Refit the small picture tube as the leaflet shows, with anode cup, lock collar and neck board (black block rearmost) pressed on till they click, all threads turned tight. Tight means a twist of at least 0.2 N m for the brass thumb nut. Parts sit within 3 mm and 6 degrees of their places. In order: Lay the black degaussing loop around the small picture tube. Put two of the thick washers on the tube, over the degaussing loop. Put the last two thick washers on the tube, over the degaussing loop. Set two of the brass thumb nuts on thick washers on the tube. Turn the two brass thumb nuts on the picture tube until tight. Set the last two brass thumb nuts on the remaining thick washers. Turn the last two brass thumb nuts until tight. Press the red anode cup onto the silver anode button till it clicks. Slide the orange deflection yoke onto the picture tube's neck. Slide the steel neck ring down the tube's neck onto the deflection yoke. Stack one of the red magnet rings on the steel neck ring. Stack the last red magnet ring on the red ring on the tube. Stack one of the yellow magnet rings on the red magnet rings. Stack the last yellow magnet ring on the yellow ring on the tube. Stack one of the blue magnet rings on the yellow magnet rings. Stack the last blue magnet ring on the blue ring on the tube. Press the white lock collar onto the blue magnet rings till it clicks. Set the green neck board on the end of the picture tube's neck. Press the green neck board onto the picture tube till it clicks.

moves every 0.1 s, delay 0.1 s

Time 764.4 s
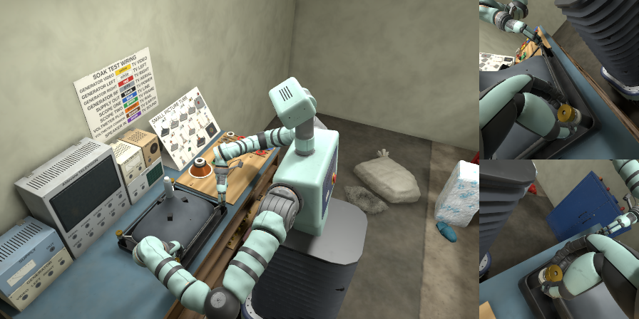C539 R486744491500600500488500401027t513518604i520558605m505558605e532721567 L447744417500600500462500407033t513483604i520438606m505438605e493695352

Ri500495500m500495500
Rt500504500i500495500m500497500
Rt500504500i500495500m500500499
Rt500504500i500494500
Rt500507499i499496499m500494498
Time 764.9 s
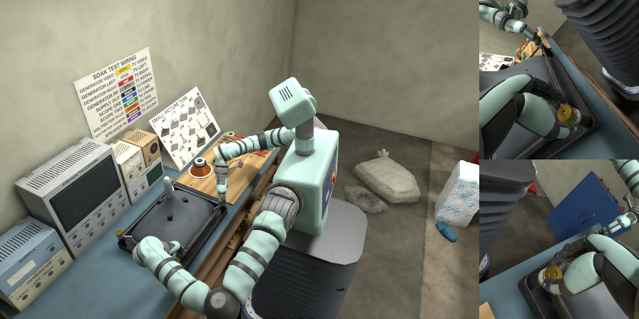C539 R486744491500600500488500401019t513522605i521552606m505556605e532721567 L447744417500600500462500407033t513483604i520438606m505438605e493695352

Rt501517494i498491496m499488496
Rt502520493i498490496m499487496
Rt502522492i498489496m499487495
Rt503524490i498489495m500486494
Rt503526489i497487495m500485493
R501499501500504500500
R501499500500515500500e507507500
R501498500500524501500
